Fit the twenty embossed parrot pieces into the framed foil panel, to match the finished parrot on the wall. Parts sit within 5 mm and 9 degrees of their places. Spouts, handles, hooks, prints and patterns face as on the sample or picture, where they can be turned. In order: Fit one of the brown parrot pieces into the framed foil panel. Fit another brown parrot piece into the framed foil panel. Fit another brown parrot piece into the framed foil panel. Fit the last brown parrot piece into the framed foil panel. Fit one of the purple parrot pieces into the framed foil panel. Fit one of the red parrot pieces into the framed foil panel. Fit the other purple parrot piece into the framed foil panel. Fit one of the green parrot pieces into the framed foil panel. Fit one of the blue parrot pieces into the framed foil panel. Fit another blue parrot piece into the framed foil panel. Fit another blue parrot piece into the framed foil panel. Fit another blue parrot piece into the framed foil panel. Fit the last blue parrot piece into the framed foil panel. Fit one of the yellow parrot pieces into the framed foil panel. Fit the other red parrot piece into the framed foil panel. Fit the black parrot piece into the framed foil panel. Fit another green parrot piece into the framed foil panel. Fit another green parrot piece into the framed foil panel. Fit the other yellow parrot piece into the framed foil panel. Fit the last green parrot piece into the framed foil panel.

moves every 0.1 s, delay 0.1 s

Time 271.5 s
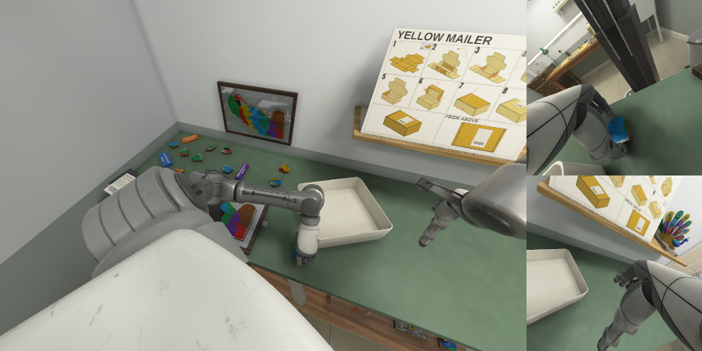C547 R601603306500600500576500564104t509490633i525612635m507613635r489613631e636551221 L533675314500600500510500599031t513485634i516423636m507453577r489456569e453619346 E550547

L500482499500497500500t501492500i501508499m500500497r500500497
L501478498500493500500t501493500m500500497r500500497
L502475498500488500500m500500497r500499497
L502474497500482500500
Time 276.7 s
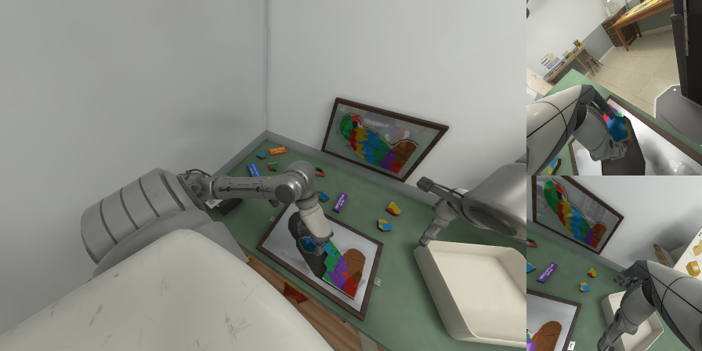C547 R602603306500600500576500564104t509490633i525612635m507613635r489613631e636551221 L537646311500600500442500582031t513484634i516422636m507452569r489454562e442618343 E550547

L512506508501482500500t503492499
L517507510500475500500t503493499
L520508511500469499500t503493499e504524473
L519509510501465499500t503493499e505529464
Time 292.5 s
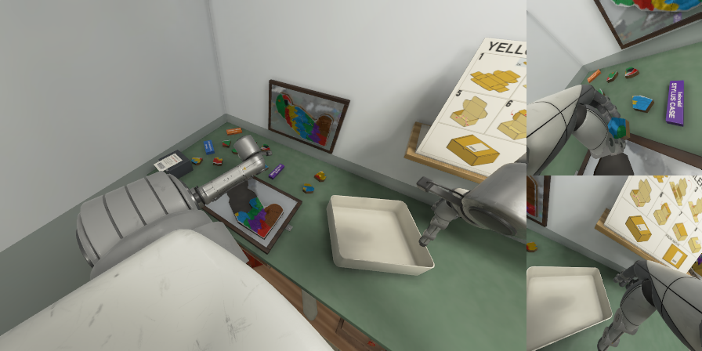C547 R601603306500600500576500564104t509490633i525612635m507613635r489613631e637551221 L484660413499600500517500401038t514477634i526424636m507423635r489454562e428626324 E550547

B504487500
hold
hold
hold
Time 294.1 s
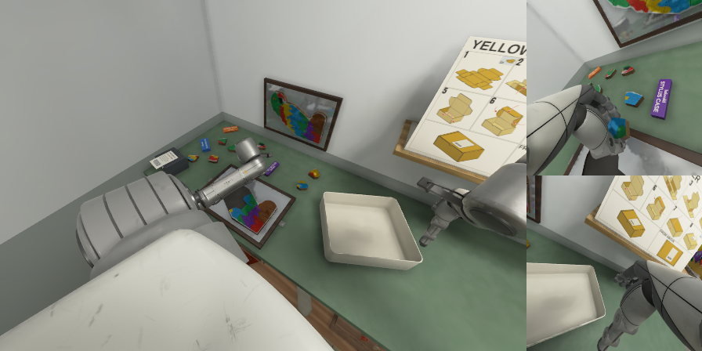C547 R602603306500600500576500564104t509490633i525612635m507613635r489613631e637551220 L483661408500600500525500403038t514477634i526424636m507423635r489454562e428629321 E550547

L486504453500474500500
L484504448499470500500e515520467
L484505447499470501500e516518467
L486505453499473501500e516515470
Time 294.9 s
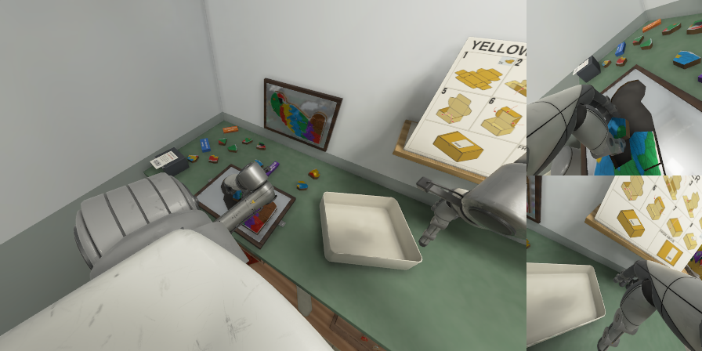C547 R602603306500600500576500564104t509490633i525612635m507613635r489613631e636551221 L473666374500600501580500440038t514477634i526424636m507423635r489454562e437642296 E550547

Le516506491
L500500498
hold
hold
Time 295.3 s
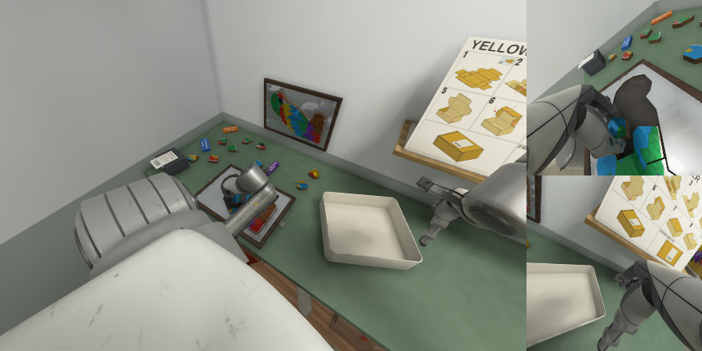C547 R602603306500600500576500564104t509490633i525612635m507613635r489613631e636551221 L472667372500600500583500445038t514477634i526424636m507423635r489454562e443644291 E550547

hold
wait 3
L500499500
hold
L500499499
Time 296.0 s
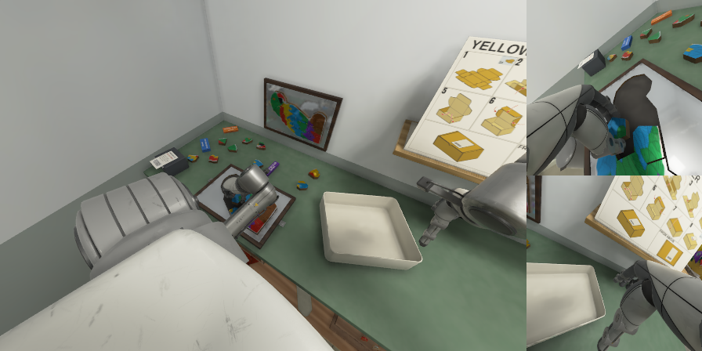C547 R602603306500600500576500564104t509490633i525612635m507613635r489613631e636551221 L472667372500600500583500445038t514477634i526424636m507423635r489454562e443644291 E550547

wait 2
L500503499
L499507499e507502495
L499510499
L500511499t501495499m500504498
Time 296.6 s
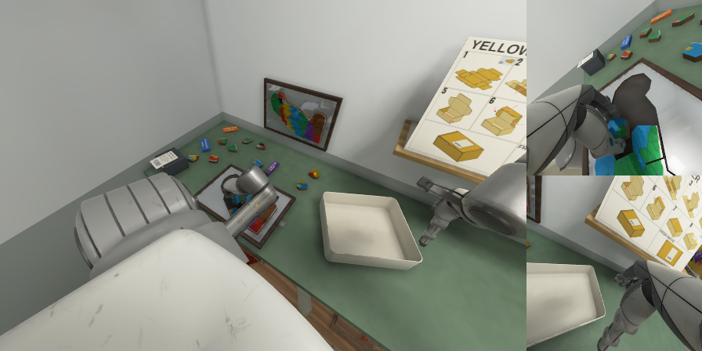C547 R602603306500600500576500564104t509490633i525612635m507613635r489613631e637551221 L472669372500600500583500445038t514477634i526424636m507423635r489454562e444645289 E550547

L499509498t500498500i500501500m500501500
L498506498t500501500i500499500m500499500
hold
Li500499500m500499500
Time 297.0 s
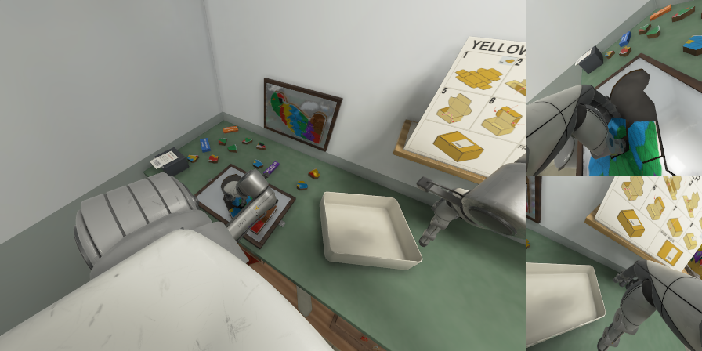C547 R602603306500600500576500564104t509490633i525612635m507613635r489613631e636551221 L472673372500600500583500445039t514478634i526424636m507422636r489454562e444645288 E550547

L499498499499500498500t500501500i500498500m500499500
L499497500497500495500t500503500i500497500m500496500
L498496500494499491500t499505500i500493500m500495500r500501503
L497495501491500488500t499503500i500495500r500501505
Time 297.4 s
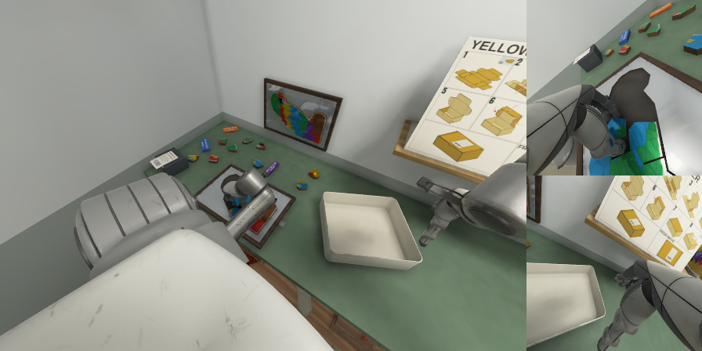C547 R602603306500600500576500564104t509490633i525612635m507613635r489613631e636551221 L471672372503600498583496445043t514480634i526421636m507420636r489454562e444645288 E550547

L498495500492500488500t500501500r501502507
L500496499494500491500t500499500
L503497496496500495500r500501504
L507498493
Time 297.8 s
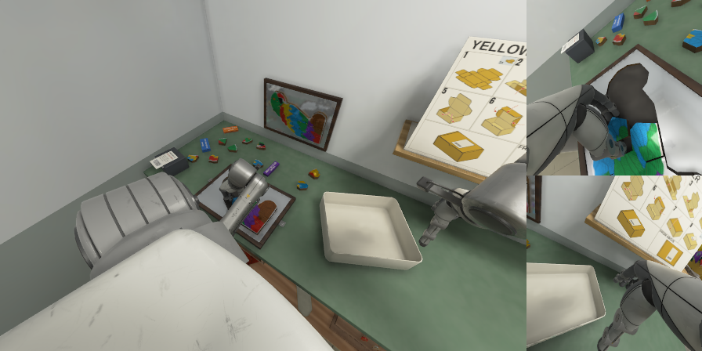C547 R602603306500600500576500564104t509490633i525612635m507613635r489613631e637551221 L472671371519597487581477447050t513483634i526416636m507416636r489456569e446645289 E550547

L509499492
L509499492r500500501
L506499493
L503499496
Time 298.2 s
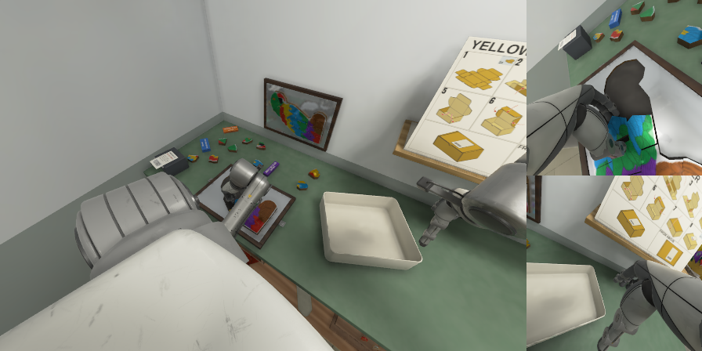C547 R602603306500600500576500564104t509490633i525612635m507613635r489613631e636551221 L475671369521597485581475447050t513482634i526416636m507416636r489456571e448646288 E550547

L500497499e498499503
L499495500501500501500
L498491500504500505500
L499489499507500510500
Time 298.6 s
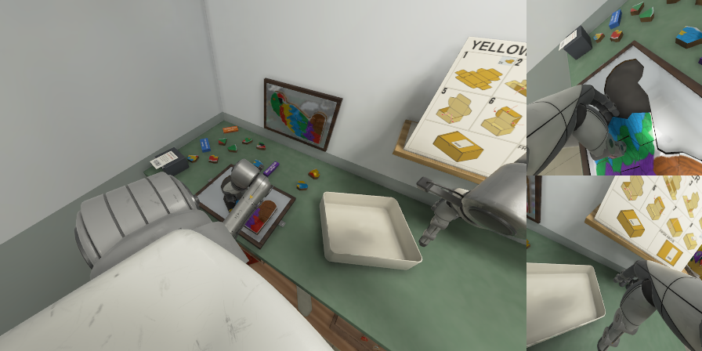C547 R602603306500600500576500564104t509490633i525612635m507613635r489613631e637551221 L475670368519597486581476447050t513482634i526416636m507416636r489456571e448646289 E550547

L501491498510500514500
L503494497510500514500
L502497498507500509500
hold
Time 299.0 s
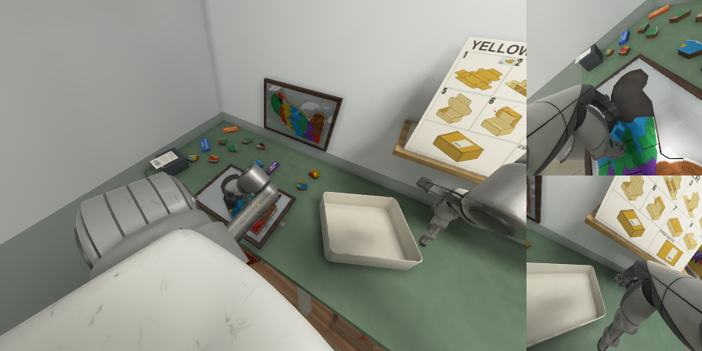C547 R602603306500600500576500564104t509490633i525612635m507613635r489613631e636551221 L475667369503600498583497445050t513482634i526416636m507416636r489456571e447646289 E550547

hold
hold
hold
hold
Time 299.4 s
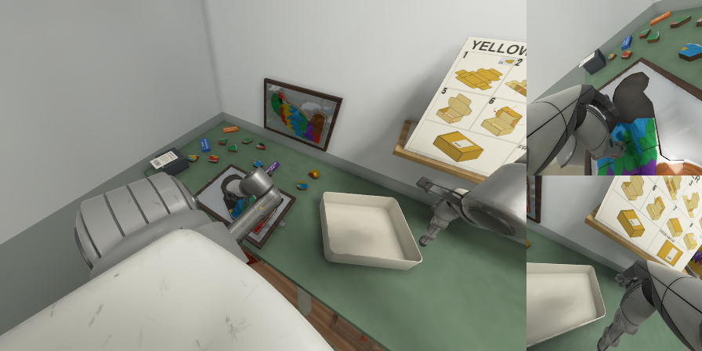C547 R602603306500600500576500564104t509490633i525612635m507613635r489613631e637551221 L475667369500600500584500445050t513482634i526416636m507416636r489456571e447646288 E550547

L501497503500503500500t500502500i500498500m500498500
L503495508500507500500
L505493518500514500500e503500510
L507493527500521500500t500501500e500498514
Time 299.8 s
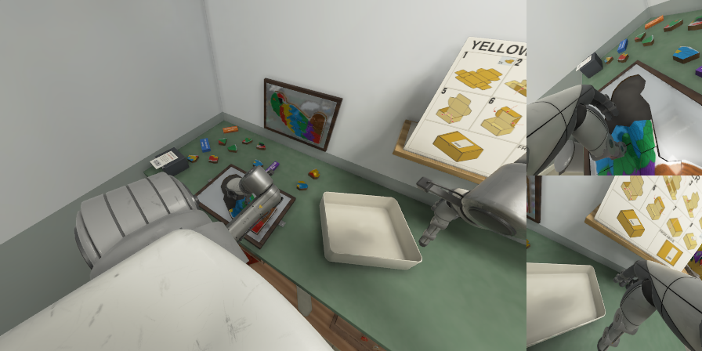C547 R602603306500600500576500564104t509490633i525612635m507613635r489613631e636551221 L476666371500600500579500439053t513483634i526415636m507415636r489456571e446645290 E550547

L510494537500528500500
L511495546500534500500
L512496552500539499500
L514497555501542499500e467476543
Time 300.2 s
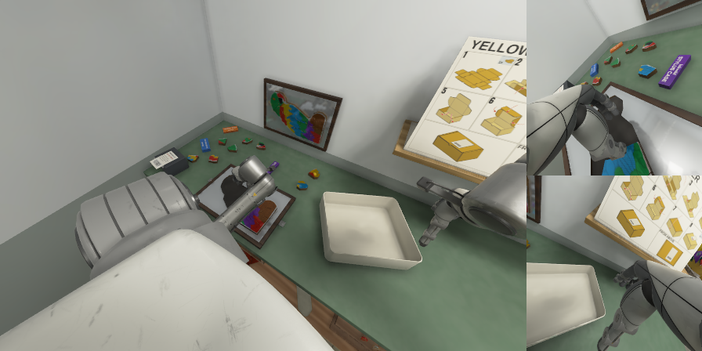C547 R602603306500600500576500564104t509490633i525612635m507613635r489613631e636551221 L480664388499600499547499412053t513484634i526415636m507414636r489456571e441642299 E550547

L515498556501542499500
L514499556501542499500
L514501555501542498500
L514503552501540498500
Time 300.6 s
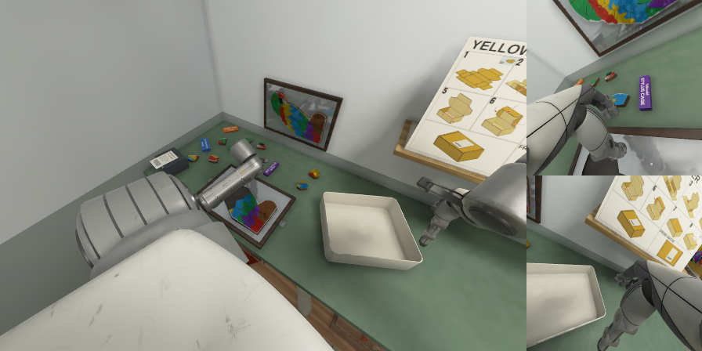C547 R602603306500600500576500564104t509490633i525612635m507613635r489613631e637551221 L488664415498600498480498402053t513484634i526415636m507414636r489456571e427627323 E550547

L512503546501535498500
L509503538501529498500
L506504528501521498500
L504504518501514498500
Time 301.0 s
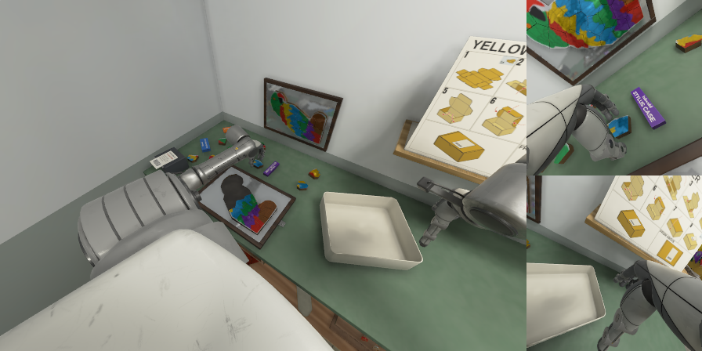C547 R602603306500600500576500564104t509490633i525612635m507613635r489613631e637551220 L492667431499600499441498419053t513484634i526414636m507414636r489456571e427614339 E550547

L502502508501507499500
L501501502
hold
hold
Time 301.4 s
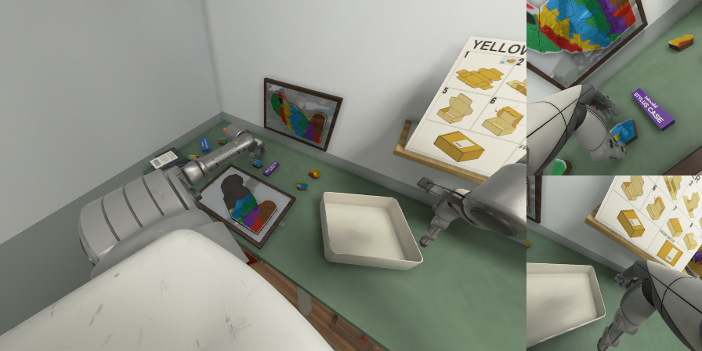C547 R602603305500600500576500564104t509490633i525612635m507613635r489613631e637551220 L493668434499600499436499423053t513484634i526414636m507414636r489456571e428613342 E550547

hold
L499502499501501500500
L499506500
L500510499500501500500
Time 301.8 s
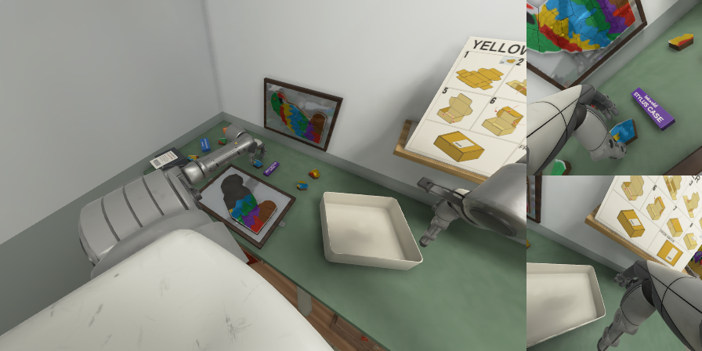C547 R602603306500600500576500564104t509490633i525612635m507613635r489613631e637551220 L492669434499600500435500424053t513484634i526414636m507414636r489456571e428613341 E550547

L500512499t500498500i500502500m500502500
L500510499t501495500i500506500m500506500
L500506499t501491500i500509500m500509500
L500502498t502489500i500506500m500510500
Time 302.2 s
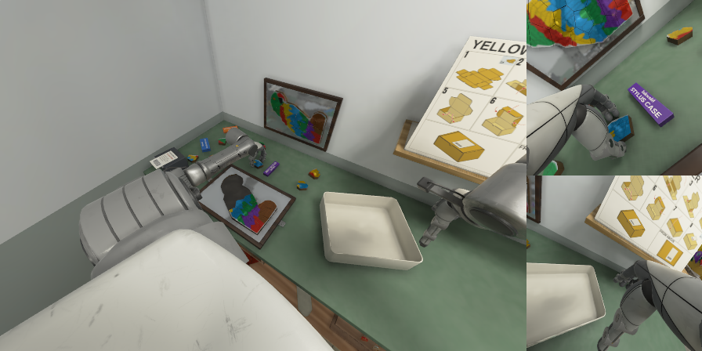C547 R602603306500600500576500564104t509490633i525612635m507613635r489613631e637551220 L492674434499600500435499424044t514479634i526420636m507420636r489456571e430614341 E550547

Lt501496500i500507500m500506500
Lt500500499i500502499m500502499
Lt500496499i499504499m500503498r500500498
Lt501491498m500504498r500500497
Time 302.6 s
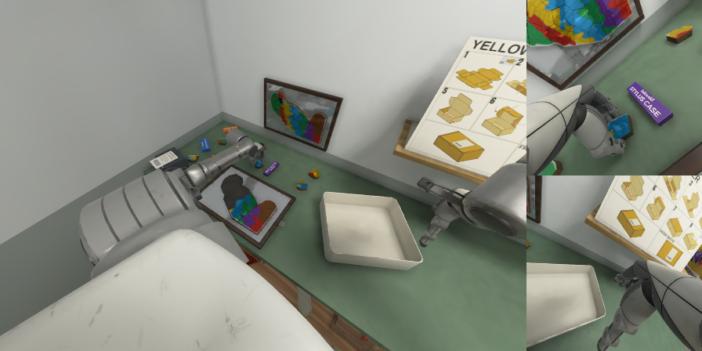C547 R602603306500600500576500564104t509490633i525612635m507613635r489613631e637551220 L492675434499600500435500424038t514478634i526424635m507423635r489456571e430614341 E550547

Lt501491499m500503499r500500497
Lt501491498i500503499m500504499r500500497
Lt500491499i500504499r500500497
Lt500492499m500505499r500500497
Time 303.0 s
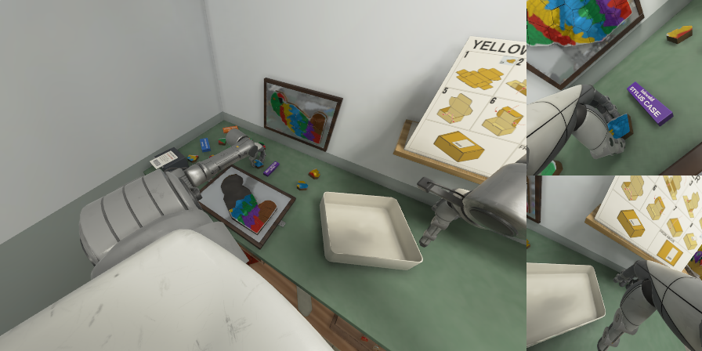C547 R602603306500600500576500564104t509490633i525612635m507613635r489613631e637551220 L492675434500600500435500424037t514477634i526424635m507423635r489456567e430614341 E550547

Lt500492499r500499497
L500498499t500492499r500499497
Lt500492499r500499497
Lt500491499r500499497
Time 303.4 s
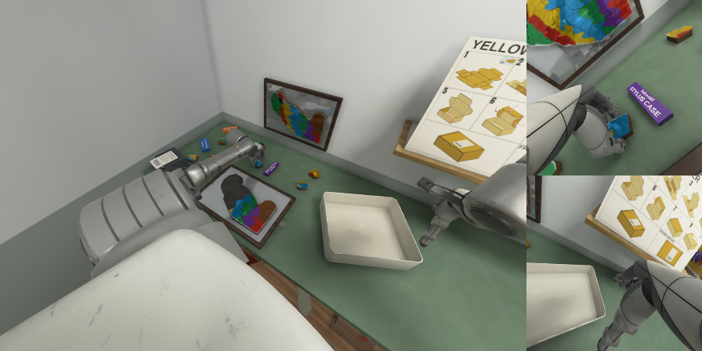C547 R602603306500600500576500564104t509490633i525612635m507613635r489613631e637551220 L492675434500600500435500424037t514477634i526425635m507423635r489455563e430614341 E550547

Lt500491499
L500494498t500491499r500499498
L500486498t500491499r500499499
L499481496t500491498
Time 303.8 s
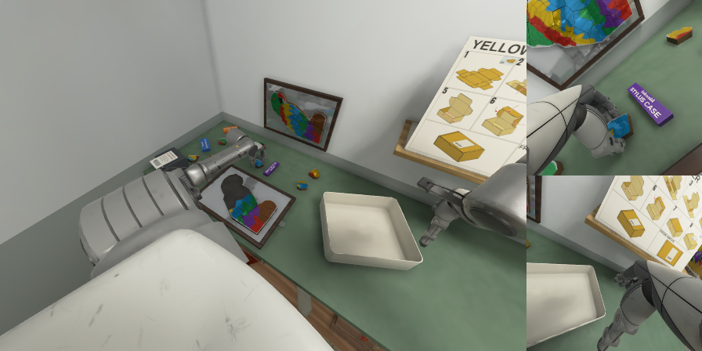C547 R602603306500600500576500564104t509490633i525612635m507613635r489613631e637551220 L493672434500600500435500424037t514477634i526424635m507423635r489454560e430614341 E550547

L497478491t500491498
L494479483500501499500t500491498
L492483473500502499500t500492499
L489489460500503500500t500492499
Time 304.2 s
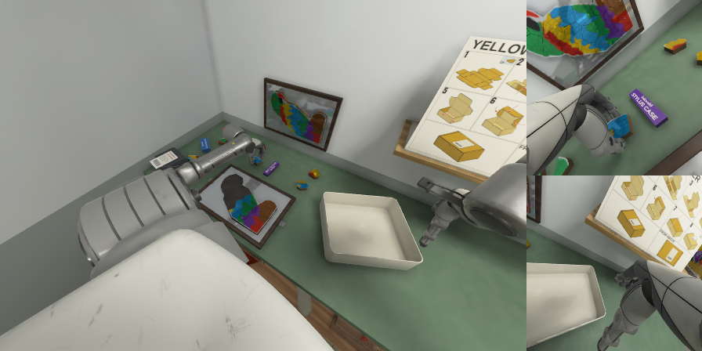C547 R602603305500600500576500564104t509490633i525612635m507613635r489613631e637551220 L490665428500600500434500425037t514477634i526424635m507423635r489453560e422612337 E550547

L485493449500504500500t500491499
L483497440499505500500t500491498
L482500437499505500500t500491498
L483503441499504500500t500491498
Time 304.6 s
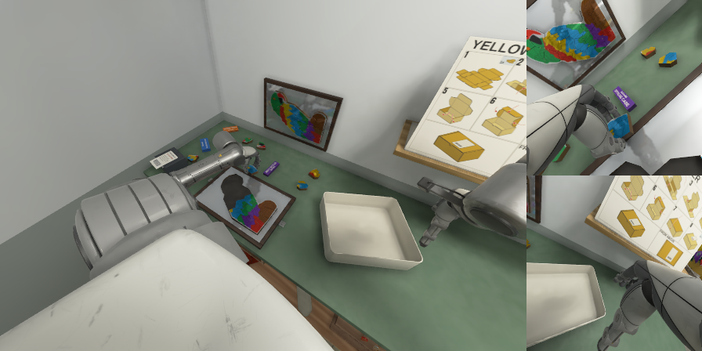C547 R602603306500600500576500564104t509490633i525612635m507613635r489613631e637551220 L484663405500600501429500429037t514477634i526424635m507423635r489453560e406612322 E550547

L485505449499504500500t500491499
L489506460499503500500t500491499
L492505472499502500500t500491499
L495504482t500491498i499503500
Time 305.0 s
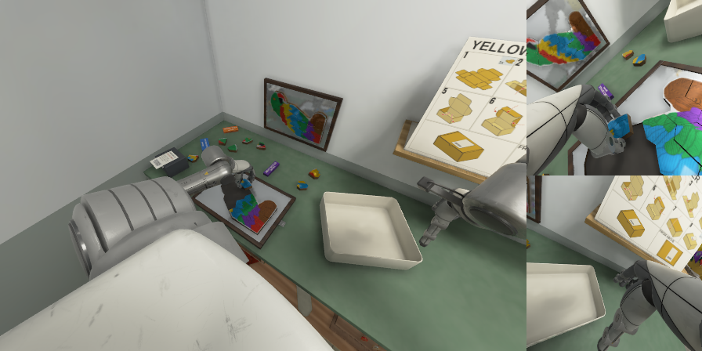C547 R602603306500600500576500564104t509490633i525612635m507613635r489613631e637551221 L479665389500600501427500432037t514477634i526424635m507423635r489453560e399612312 E550547

L498503491t500491498
Lt500491498
Lt500492498i500504499
Lt500492498
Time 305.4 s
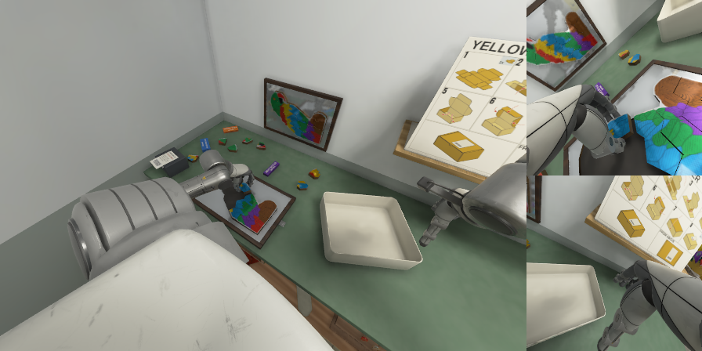C547 R602603306500600500576500564104t509490633i525612635m507613635r489613631e637551221 L479666386500600500426500432037t514477634i526424636m507423635r489453560e397613308 E550547

Lt500492498
Lt500491499
L500501498500501500500t500491499
L500506498t500491499
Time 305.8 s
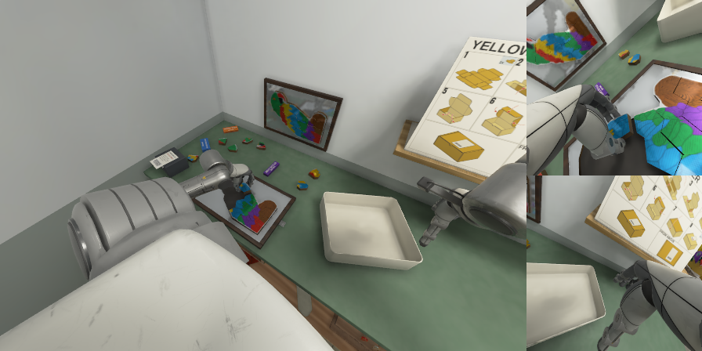C547 R602603306500600500576500564104t509490633i525612635m507613635r489613631e637551221 L479666386500600500426500432037t514477634i526425635m507423635r489453560e397612308 E550547

L500509499t500491499
L500510499t500491499
L501508499t500491498
L503504498t500491498
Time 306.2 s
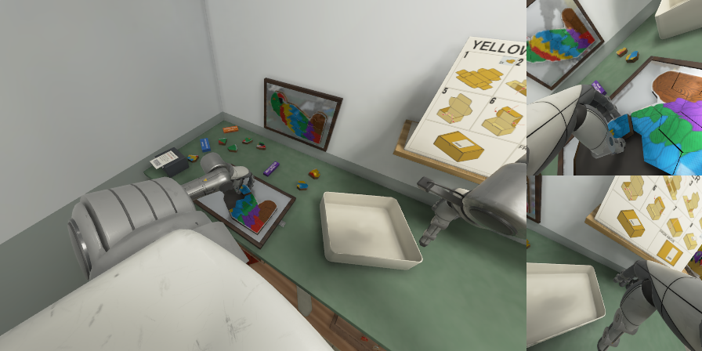C547 R602603306500600500576500564104t509490633i525612635m507613635r489613631e637551221 L479671386500600500426500433037t514477634i526425635m507423635r489453560e398614307 E550547

L503502499t500496499i500501500m500502499
L502502499t500500501i500501500m500501500
Lt500501500i500499500m500499500
hold
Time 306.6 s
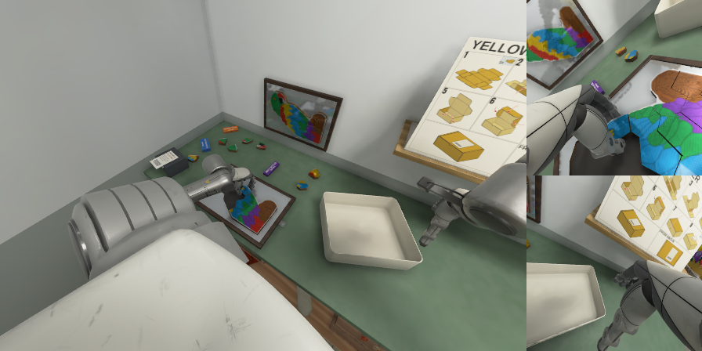C547 R602603306500600500576500564104t509490633i525612635m507613635r489613631e637551221 L480672386500600500426500433039t514478635i526424635m507423635r489453560e399615308 E550547

Lt500500499i500498500m500498500
Lt500501500i500498500m500498500
Lt499505500i500493500m500494500
Lt499504500i500492500m500493500r500502505
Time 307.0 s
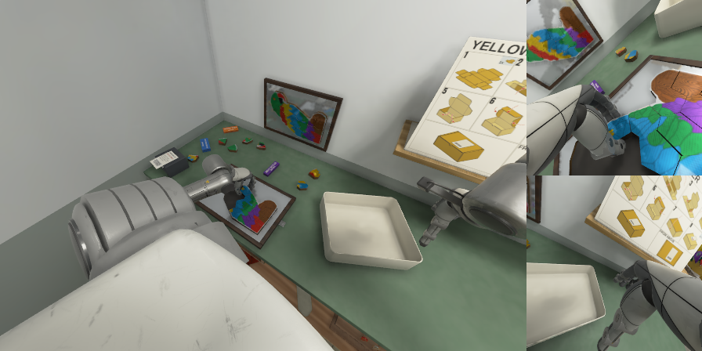C547 R602603306500600500576500564104t509490633i525612635m507613635r489613631e637551221 L480672386500600500426500433041t514479634i526423635m507421635r489453560e399615307 E550547

Lt500502500i500492500m500494500r500503507
Li499495500m500496500r500503507
L500498499t500499500i499497500r500501506
L500496499r500500504
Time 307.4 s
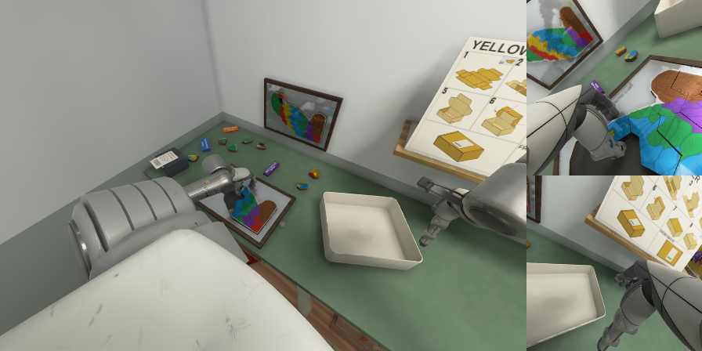C547 R602603306500600500576500564104t509490633i525612635m507613635r489613631e637551221 L480672386500600500426500433052t513482634i526414635m507415635r489457567e399615307 E550547

L500492499i500501500m500501500r500500503
L500487499i500503500m500503500
L500486498
L500489498
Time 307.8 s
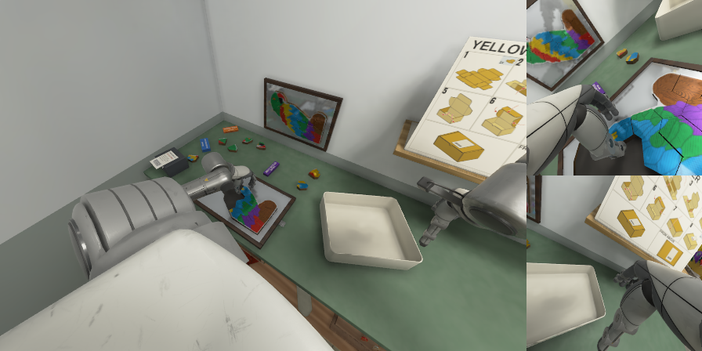C547 R602603306500600500576500564104t509490633i525612635m507613635r489613631e637551221 L480668386500600500426500433050t513482634i525416635m507416635r489457571e398613308 E550547

L500494499
hold
hold
hold
hold
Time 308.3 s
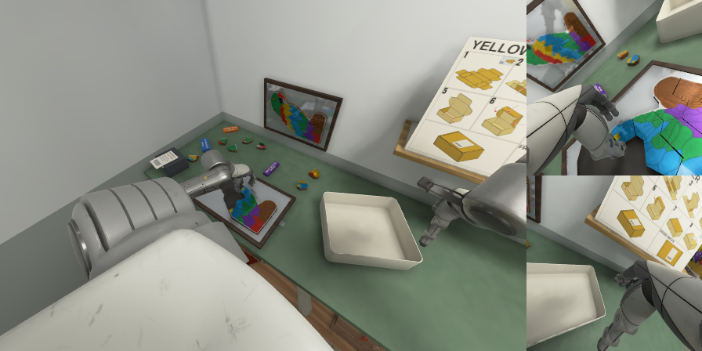C547 R602603306500600500576500564104t509490633i525612635m507613635r489613631e637551221 L480667386500600500426500433049t513482634i525416635m507417635r489457571e398613309 E550547

hold
Lt500503501i500496501m500505498
Lt498511501i497487502m499522487
Lt497521500i495481501m499530469
Lt496524498i494477498m500529455
Lt497518498i494484497m501514461
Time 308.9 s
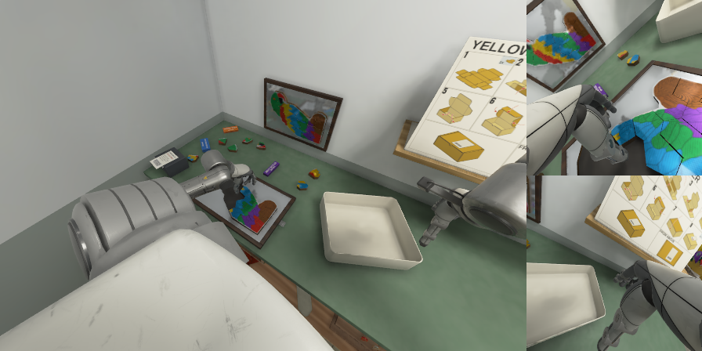C547 R602603306500600500576500564104t509490633i525612635m507613635r489613631e637551221 L480667386500600500426500433063t510501635i520396637m506448604r489457571e398613309 E550547

Lm501505481
Lm500502493
Lm500500496
L501498499t501496501i500502501
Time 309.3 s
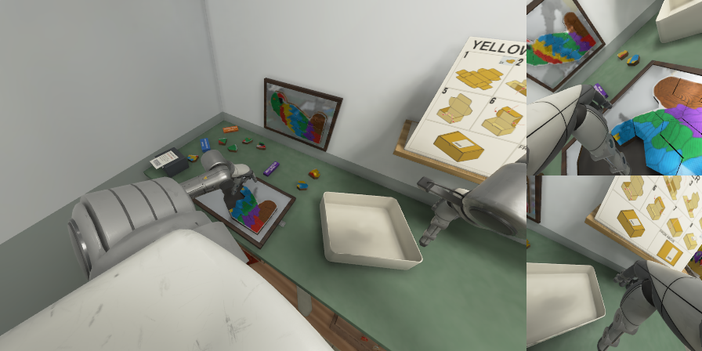C547 R602603306500600500576500564104t509490633i525612635m507613635r489613631e637551221 L480667386500600500426500433074t509510633i517388634m506454582r489457571e398613309 E550547

L505496499501502500500t501492501i499505501m500499498
L512495500501506500500t502490501i500508501
L523494502500512499500t502490500i500509500
L535494504500517499500t502490500i500510500
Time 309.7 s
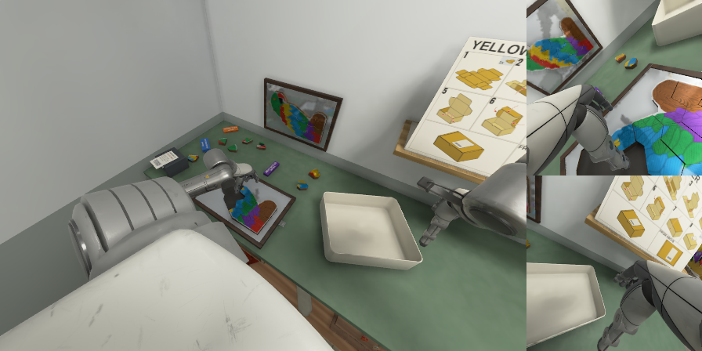C547 R602603306500600500576500564104t509490633i525612635m507613635r489613631e637551221 L485665387500600500420500440059t510500634i516397636m506453580r489457571e399611314 E550547

L549494506500523500500t502490500i500510500e524490547
L559495508500528500500t501496500i500505500e535490555
L567497509500532500500t501496500i500505500e546489560
L570498509500533500500t499500500i500501500e557491558
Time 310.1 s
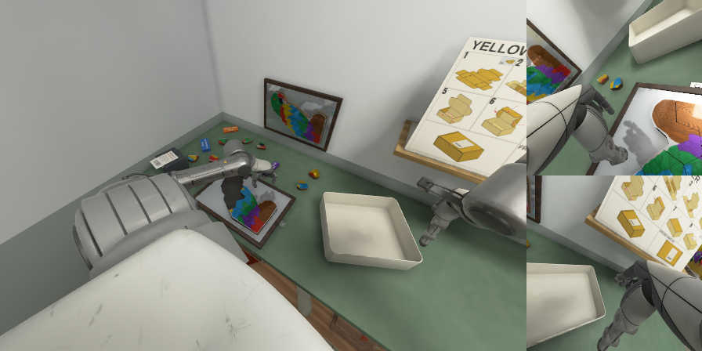C547 R602603306500600500576500564104t509490633i525612635m507613635r489613631e637551221 L509664390500600500403500475046t512491634i516406635m506453580r489457571e413607335 E550547

L570499509500533500500t500495500i500505500m500500499r500500499e567494551
L568500508500533499500t500501500i500501500m500500501r500500501e573498542
L560502507500529499500m500500501
L550503505500524499500t500497500i500505500m500500499r500500499
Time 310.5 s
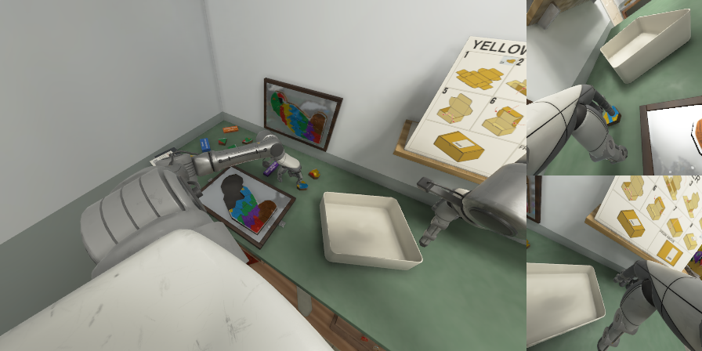C547 R602603306500600500576500564104t509490633i525612635m507613635r489613631e636551220 L536666394500600500402500521044t512490634i516409635m506453581r489457572e440605353 E550547

L535504503501517499500t500501500i500501500m500500499r500499500
L523504501501511499500
L511503500500506500500t500500499m500500501r500500501
L504501499t500498500
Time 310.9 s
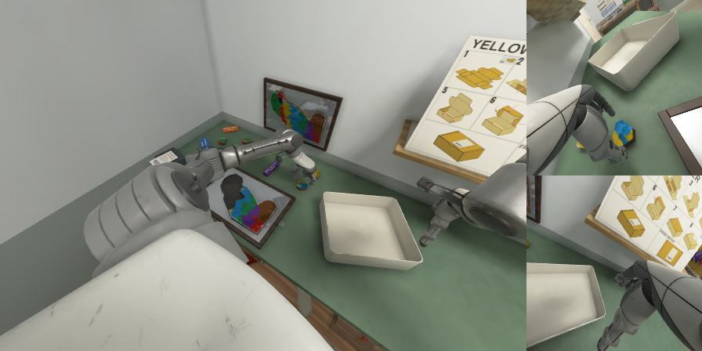C547 R601603305500600500576500564104t509490633i525612635m507613635r489613631e636551220 L547668395501600500408500538043t512490634i516410635m506453580r489456571e454605357 E550547

Lt500498500
hold
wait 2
L500503499
L499507499501499500500
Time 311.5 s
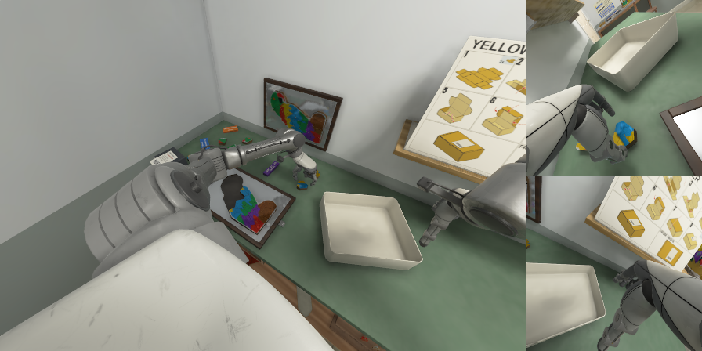C547 R601603306500600500576500564104t509490633i525612635m507613635r489613631e636551220 L548668396500600500408500539041t512488634i516410635m506453580r489457572e456606357 E550547

L499511499
L500513499t500501500i500502500
L501511499t501497500i500505500
L500506499t501494500i500508500
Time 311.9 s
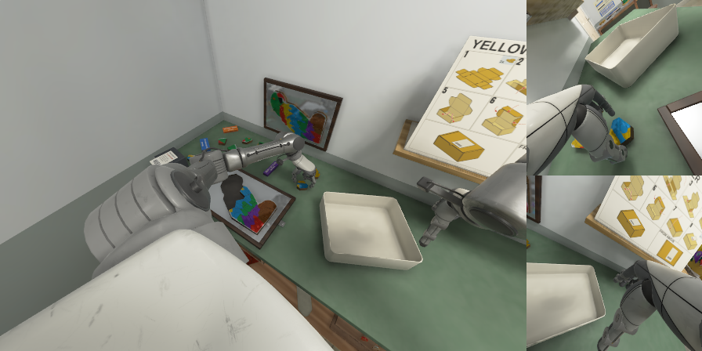C547 R601603306500600500576500564104t509490633i525612635m507613635r489613631e636551220 L547673396500600500408500538041t512489634i516410635m506453580r489457572e457607356 E550547

Lt502491500i500510500
L499500498t502491500i500505500
Lt501492500i500505500
Lt499501500m500500499r500500499
